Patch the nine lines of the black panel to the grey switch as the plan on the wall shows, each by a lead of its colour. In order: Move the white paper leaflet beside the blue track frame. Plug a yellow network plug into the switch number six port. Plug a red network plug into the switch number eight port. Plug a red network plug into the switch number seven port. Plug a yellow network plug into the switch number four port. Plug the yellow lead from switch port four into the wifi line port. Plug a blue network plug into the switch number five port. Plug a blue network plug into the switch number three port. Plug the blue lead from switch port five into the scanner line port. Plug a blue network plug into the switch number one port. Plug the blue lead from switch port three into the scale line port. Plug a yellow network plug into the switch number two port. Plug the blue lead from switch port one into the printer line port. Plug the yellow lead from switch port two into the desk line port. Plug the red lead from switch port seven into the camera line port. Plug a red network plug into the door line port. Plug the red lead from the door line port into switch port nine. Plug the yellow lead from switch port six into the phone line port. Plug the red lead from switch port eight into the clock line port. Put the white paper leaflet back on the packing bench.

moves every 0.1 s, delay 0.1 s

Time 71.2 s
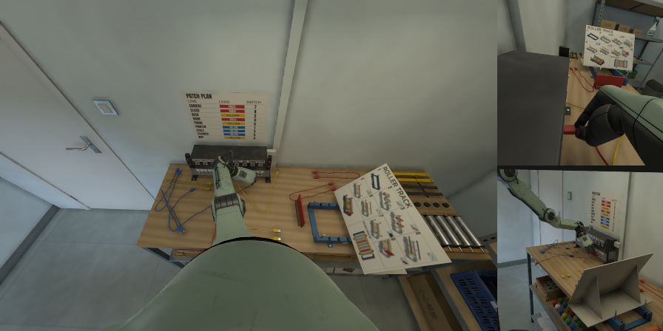C551 R502719404520590539591497460000t514553647i522567651m508552584r487549575e480638315 E502551

R496505515
R498507515
R499507515
R501506515
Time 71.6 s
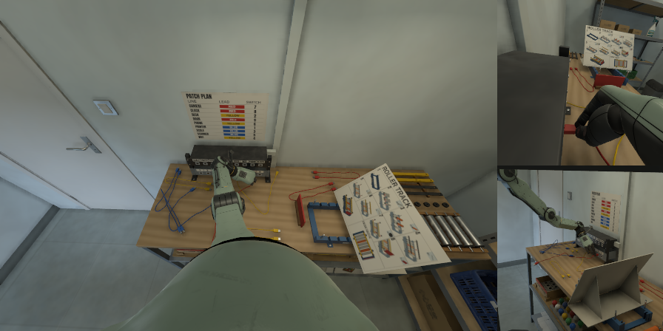C551 R502719405521590539591497460000t515554647i521568652m508552585r487548576e479637316 E502551

R501505515
R501503515
R500502515
R498502515
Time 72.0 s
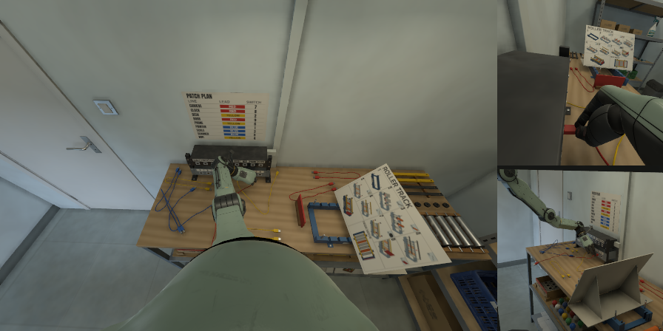C551 R503719404520590539591497460000t514553647i522567652m508552585r487548576e480638315 E502551

R498503515
R498504515
hold
R499504515
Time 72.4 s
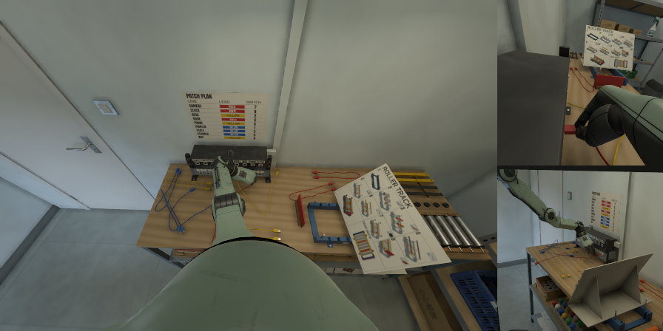C551 R502719404520590539591497460000t515553647i521568652m508552585r487548576e480638315 E502551

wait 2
R501505506t505502500i502488497m500500501r500500501
R503505498t505495501i501495498m500500502r500500502
R503505496t504488501i499507500m500500504r500500503
Rt504495501i500502499r500500503
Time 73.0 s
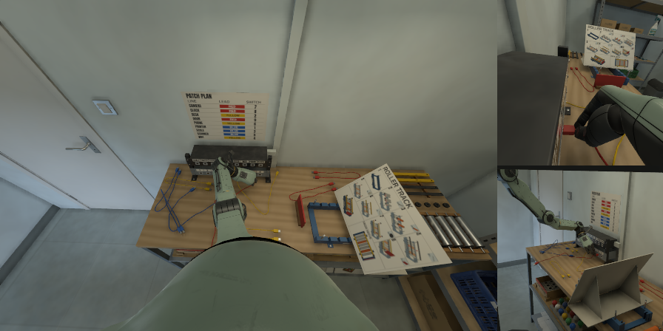C551 R503719402520589540592498461000t516551648i522566651m508552586r487548577e481642309 E502551

R500498497t503496501i500500499
R500487497t503496501i500501499
R503479495499499501500t503492501i499506500
R507472494496497501500t501498500i500501500
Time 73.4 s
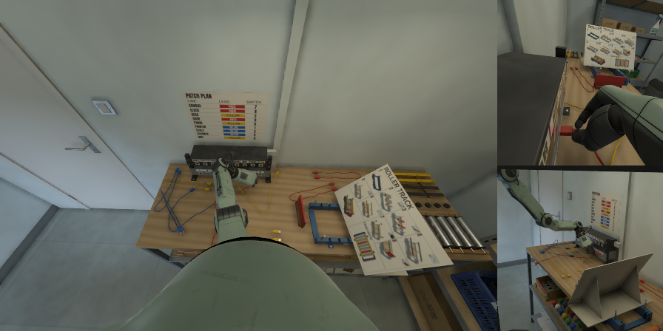C551 R503717400519589541592498461000t519544649i522568650m508552589r487548580e482646304 E502551

R516470498494494502500t499498499i499502500
R523469504492492504500t499497499i500505500
R528465505490491505500t499492500i499509500
R529459504491490505500t500492500i499509500
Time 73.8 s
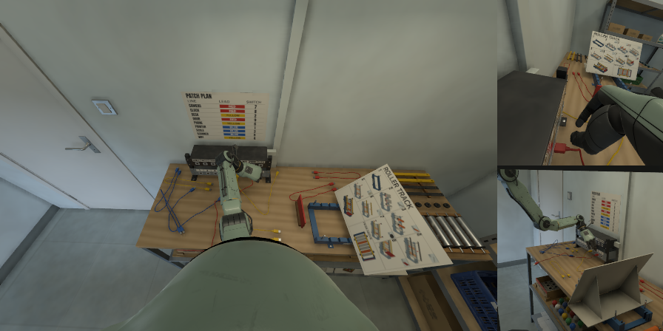C551 R509704399512593534595499469004t520539648i521573650m508552589r487548580e487649301 E502551

R530457503491490505500t500495500i499505500
R532458503491490505500
R532462502492491505500
R531468500493492504500
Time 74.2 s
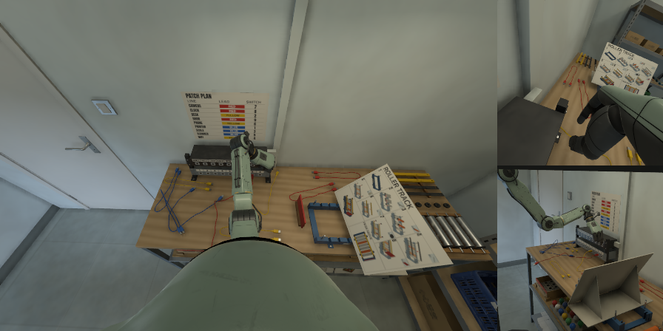C551 R522686400500598522599504484016t520532648i520581650m508552589r487548580e495647304 E502551

R526476498495494503500
R520484497497497502500
R511491497
R503497499499499500500
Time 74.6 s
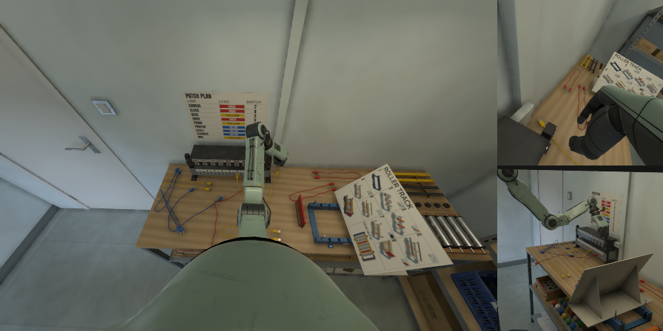C551 R533675399493599513599509492016t520531648i520581650m508552589r487548580e501644308 E502551

hold
hold
hold
R500502500
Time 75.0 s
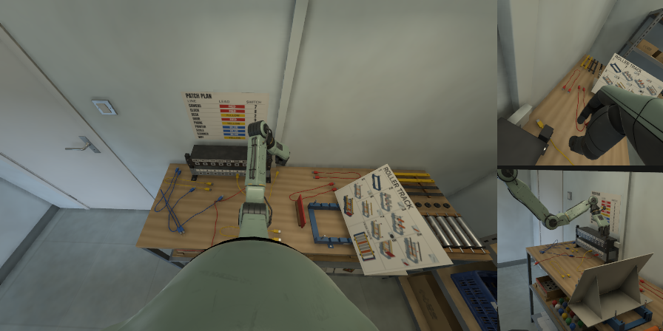C551 R534674398492599512599509493016t520531648i520581650m508552589r487548580e502644308 E502551

R500507499e500508499
R500513499e500515499
R500519500e500519500
R500523501e500521499
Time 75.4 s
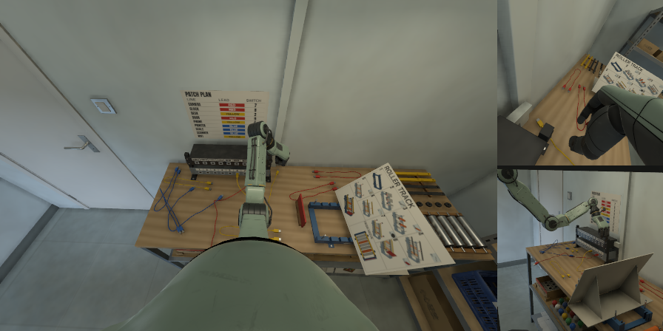C551 R534674398492599513599509493016t520531648i520581650m508552589r487548580e502644308 E502551

R500527500e500523498
R500524500e500522499
R500520500e500521500
R500520500e500521500
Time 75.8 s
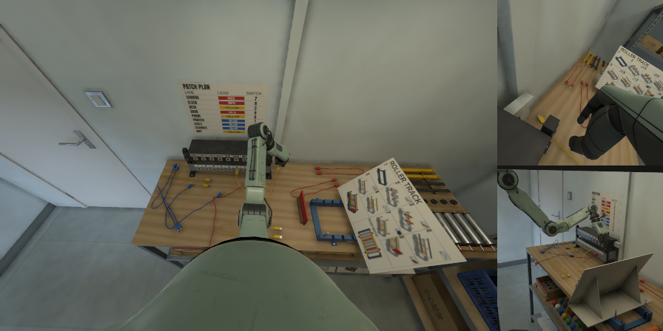C551 R534676398492599512599509493016t520531648i520581650m508552589r487548580e502645307 E502551

R500521500e500521499
R500520500e500521499
R500519500e500521500
R500521500e500522499
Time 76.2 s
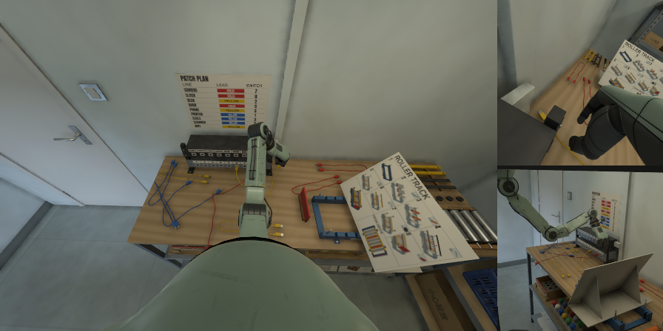C551 R534676398492599513599508493016t520531648i520581650m508552589r487548580e502645307 E502551

R500521500e500522499
R500522500e500522499
R500521500e500521500
R500521500e500521499
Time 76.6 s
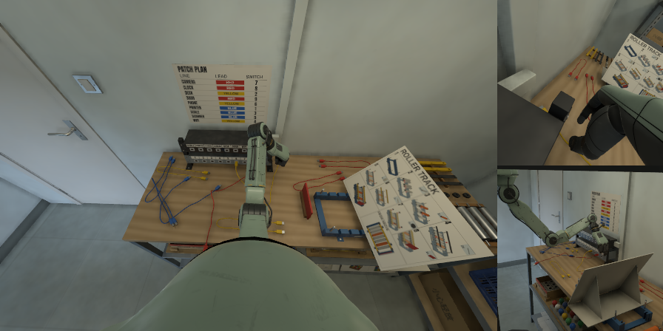C551 R534676398492599513599508493016t520531648i520581650m508552589r487548580e502645307 E502551

R500520500e500521500
R500519500e500521500
R500516500e500520501
R500511500e500516501
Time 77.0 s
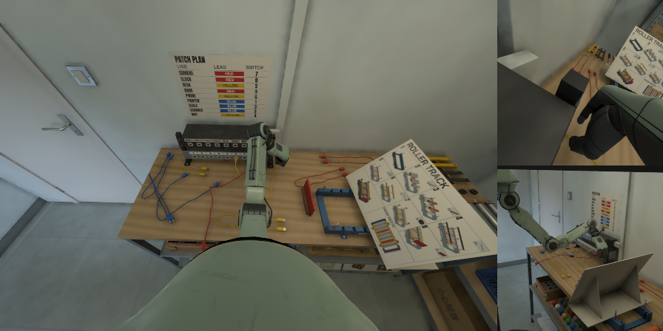C551 R534676398492599513599508493016t520531648i520581650m508552589r487548580e502644308 E502551

R500505500
hold
hold
hold
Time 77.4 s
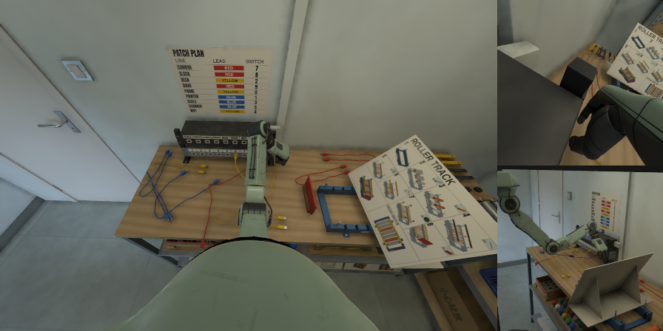C551 R534674398492599513599508493016t520531648i520581650m508552589r487548580e502644308 E502551

hold
R502493500500498499500
R506485500499495498500
R512485500498491497500
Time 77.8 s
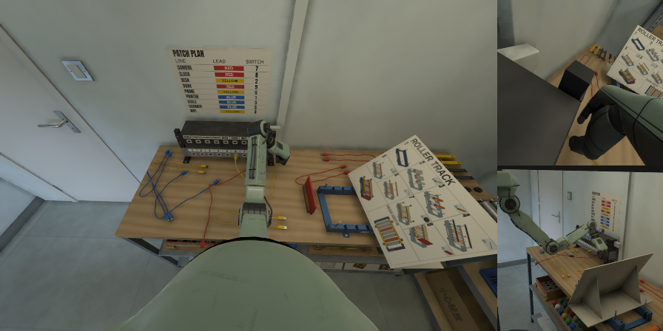C551 R535672398493599512600507496016t520531648i520581650m508552589r487548580e502644308 E502551

R517490501498487496500
R520495501497484495500
R522497500496484494500
R522499499496484493500
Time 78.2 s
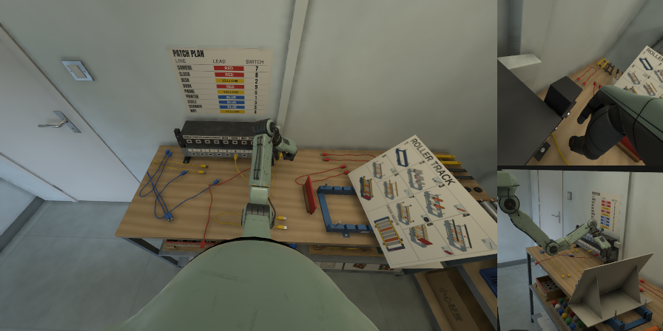C551 R543668398498600507599501516016t520531648i520581650m508552589r487548580e505645307 E502551

R523500499497484493500
R524499499497484493500
R525499499496483493500
R526499499497483493500
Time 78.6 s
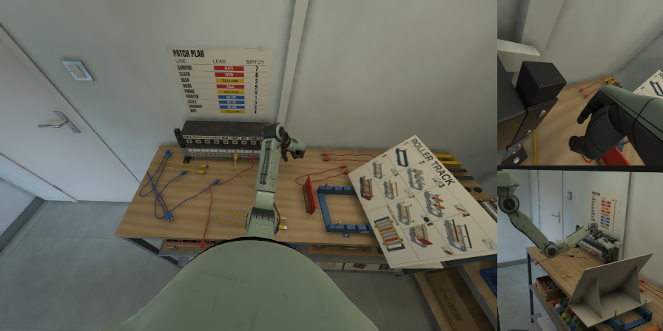C551 R554667398507600501591493540016t520531648i520581650m508552589r487548580e508647304 E502551

R527498499497484493500
R527498499497484493500
R527498498497484493500
R526498498496484494500
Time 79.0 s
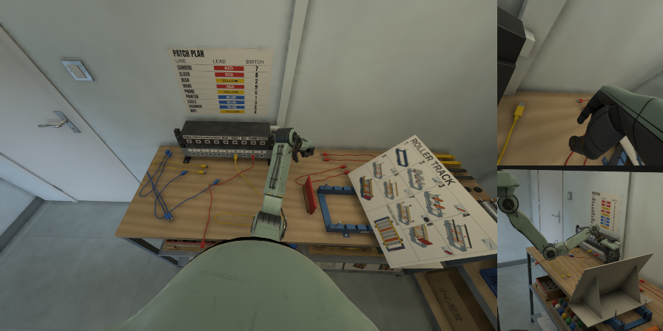C551 R566667397518598499577487563016t520531648i520581650m508552589r487548580e513648300 E502551

R525498498496484494500
R525499498497484493500
R525500498497484492500
R525500498497484492500
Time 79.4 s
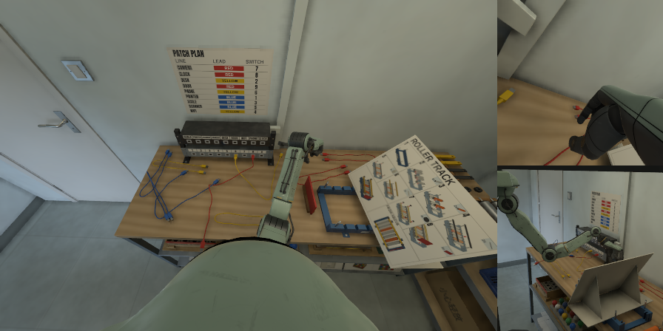C551 R578666396528596498558485580016t520531648i520581650m508552589r487548580e518649297 E502551

R525500497497484492500
R525500497497484492500
R525501497497484492500
R525501497497484492500
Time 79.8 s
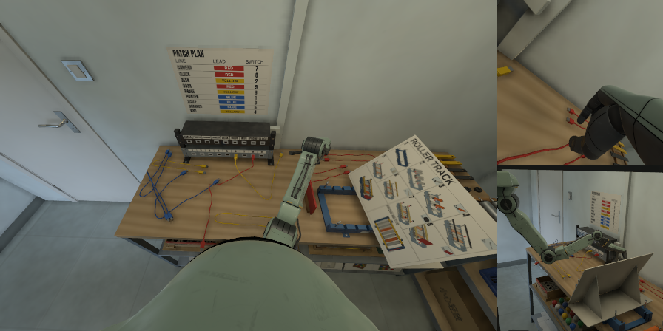C551 R589666395540592501534484593016t520531648i520581650m508552589r487548580e523650295 E502551

R526501497498484492500
R526502496498484492500
R526502496497484492500
R525501496497485492500
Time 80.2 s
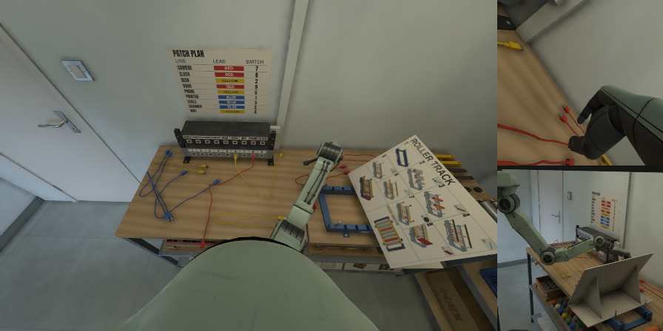C551 R601666394550586509508486599016t520531648i520581650m508552589r487548580e529649292 E502551

R524501496497485492500
R522501496497484491500
R521500495497484491500
R521501495497484492500
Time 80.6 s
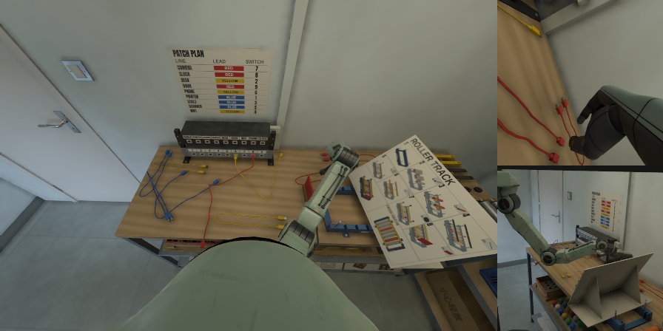C551 R612666393558580517483491598016t520531648i520581650m508552589r487548580e536647290 E502551

R520503495497485492500
R517508496498487493500
R513512497499489494500
R508516498499493496500
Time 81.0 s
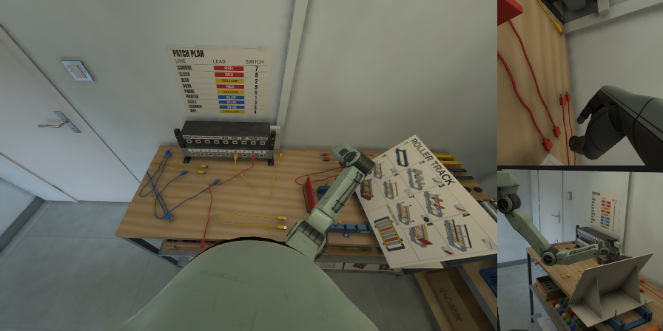C551 R620669391562574527461498592016t520531648i520581650m508552589r487548580e542645289 E502551

R504517499499496498500
R501511499
hold
hold
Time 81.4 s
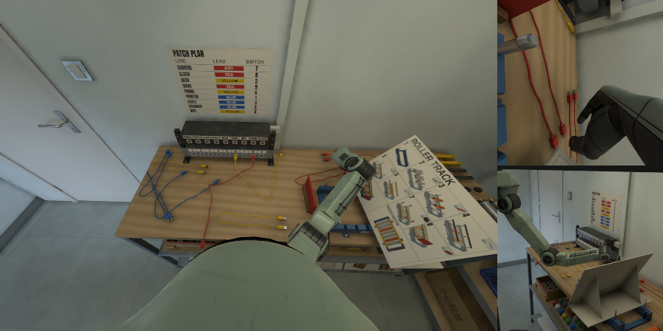C551 R622674391562572530456500590016t520531648i520581650m508552589r487548580e543645288 E502551

R500500500
R502501501t500501500i500499500
R509504508
R517508515t501511498i502489498m500500499r500500498
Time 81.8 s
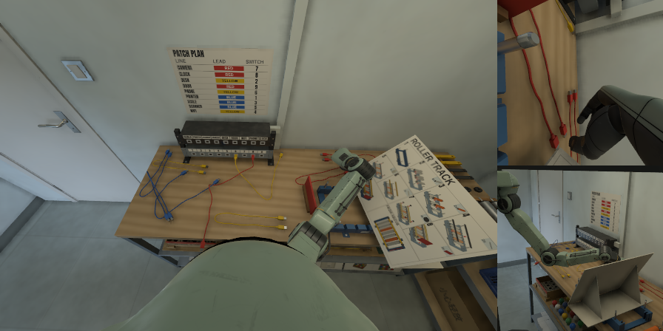C551 R623675391562572530456500590015t520532648i520580650m508552589r487548580e544644289 E502551

R521512517500501500500t500501500i500499500m500500501r500500501
R520514517t500501500i500499500m500500501r500500501
R518514516501501500500t501512497i502487496m500500498r500500498
R515515513t500500501i500501501m499500500r500500499
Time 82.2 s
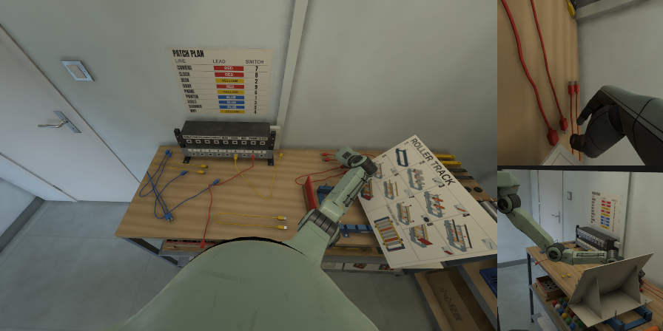C551 R632680399562573529457500590009t520536648i521576650m508552590r487548580e550636295 E502551

R511517509500501499500t500506499i500494499m500500499r500500499
R506516506t499493502i498508502m500500501r500500502
R502514502
R497509499i499506501r500500501
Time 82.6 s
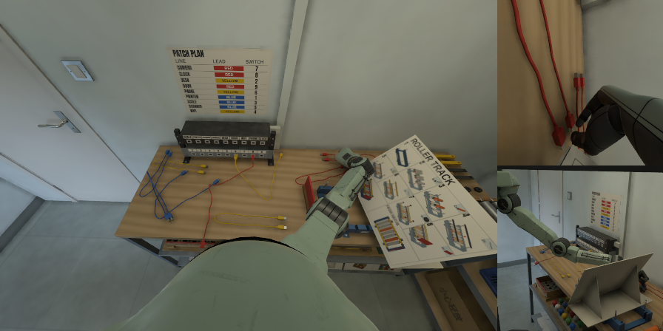C551 R636687402563572529459500591005t520539648i521573649m508552589r487548579e555627300 E502551

R492503496
R489501495t500499500
R489501495i500501500
R490500496
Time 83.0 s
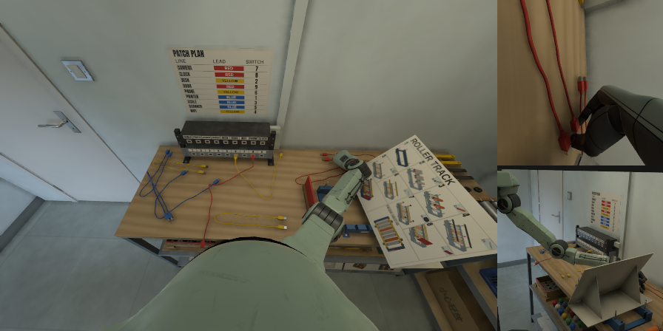C551 R633689401563572529458500591010t519536649i521577650m508552589r487548580e553631299 E502551

R491500496
R494500497
hold
hold
